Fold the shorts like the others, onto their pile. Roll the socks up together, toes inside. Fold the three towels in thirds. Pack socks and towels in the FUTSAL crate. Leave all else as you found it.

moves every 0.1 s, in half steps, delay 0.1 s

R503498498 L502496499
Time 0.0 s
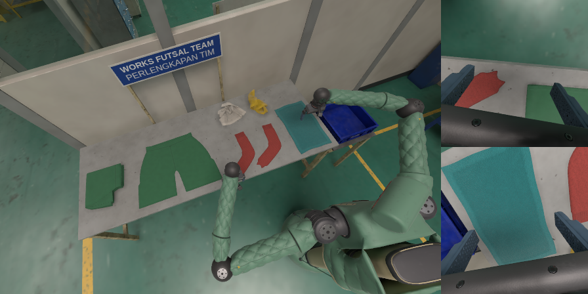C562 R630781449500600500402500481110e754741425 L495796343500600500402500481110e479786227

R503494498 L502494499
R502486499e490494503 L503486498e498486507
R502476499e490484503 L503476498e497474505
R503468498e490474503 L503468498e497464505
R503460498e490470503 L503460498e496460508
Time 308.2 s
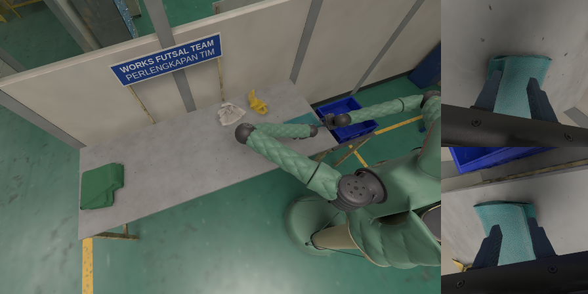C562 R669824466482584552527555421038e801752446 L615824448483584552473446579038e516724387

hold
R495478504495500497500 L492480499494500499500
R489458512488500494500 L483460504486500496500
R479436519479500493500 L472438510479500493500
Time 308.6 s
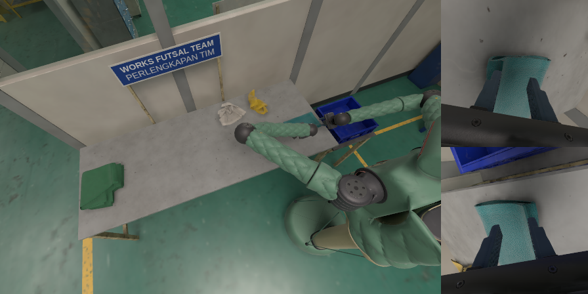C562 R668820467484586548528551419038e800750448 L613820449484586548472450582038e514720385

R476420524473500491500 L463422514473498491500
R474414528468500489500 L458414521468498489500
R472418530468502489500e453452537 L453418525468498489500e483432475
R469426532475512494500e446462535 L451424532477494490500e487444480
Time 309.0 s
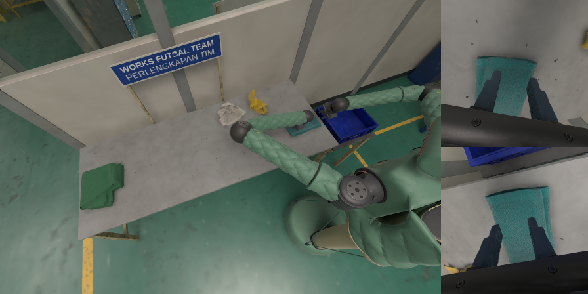C562 R663804473490595528531530410038e793740455 L605804453490595528469470590038e509705379

R467430536482524497500 L447426540484490492500
R469438535486530498500 L445430544487486493500
R469440535487532500500 L443434548489484493500
R469442535488534502500 L444436552491484495500
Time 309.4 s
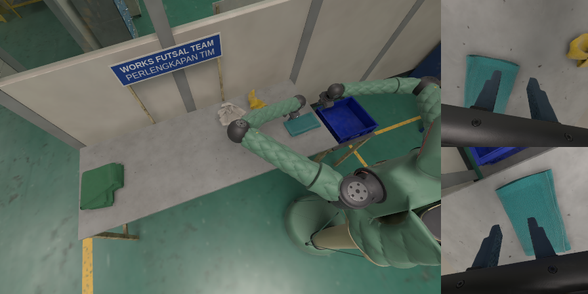C562 R656790481496598518512518402038e784734460 L593789463493598517459482589038e506698374

R468448533490532500500 L444442555489486496500e510480510
R469452532490530500500 L443444561491486495500
R471456531490530500500e447484520 L445448562492486496500
R472460532490530500500e450486517 L443454563492488496500
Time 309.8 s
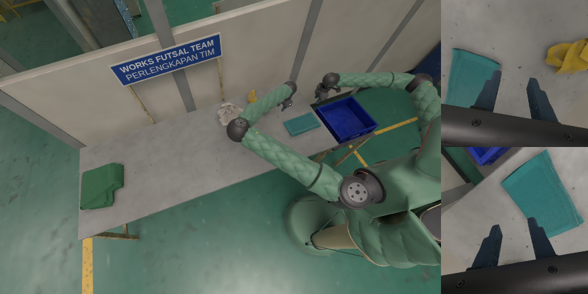C562 R649780489499599510489510401038e775731464 L581778476496600509449490585038e507693374

R471468531490528500500 L444460565492488496500
R471474531490528500500 L442464569492486496500
R471476528490526500500 L444468571492486496500
R479484522493520501500 L457478558495490497500e531510545
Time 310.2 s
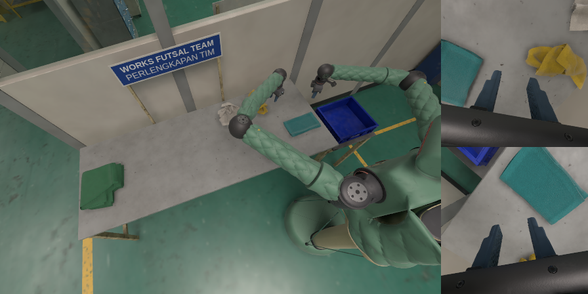C562 R643775496501600502469502405038e766730467 L569771491499600502441498581038e510693379

R484488515496514501500 L468484541496494498500e528506539
R494494505498508501500 L487488518
R499496498
hold
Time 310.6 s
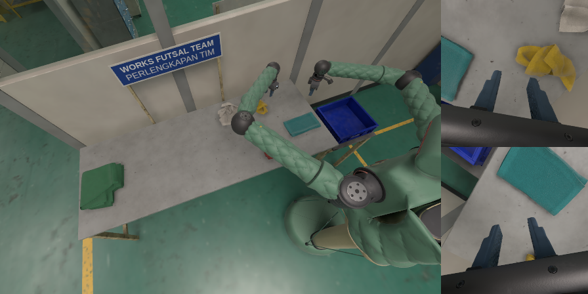C562 R640774498500600500463500407038e763730467 L564769497500600500439500579038e513692382

L500498497
L499498498500498500500
L502498499
R502498499
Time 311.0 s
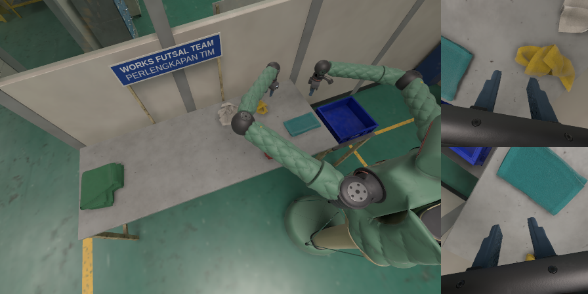C562 R640774498500600500463500407038e763730467 L564769497500600500438500578038e513692382

R504498499
hold
hold
hold
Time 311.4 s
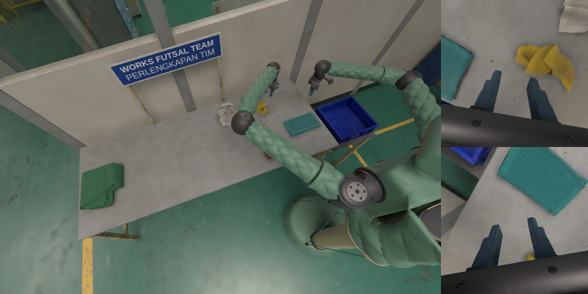C562 R641774498500600500463500407038e763730467 L564769497500600500438500579038e513692382

hold
B501501500
B504504500
B507509500
B511514501
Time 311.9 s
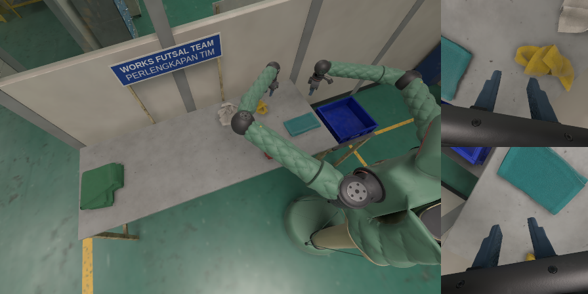C562 R639774499500600500463500407038e761730468 L563768498500600500438500578038e510692383

B515518501
B518522501
B521525501
B522527502
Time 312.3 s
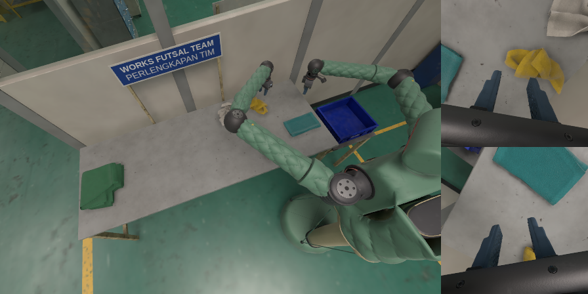C562 R627774503500600500463500407038e749730473 L551769502500600500438500578038e500693386

B523528502
B524529502
B524529502
B524529502
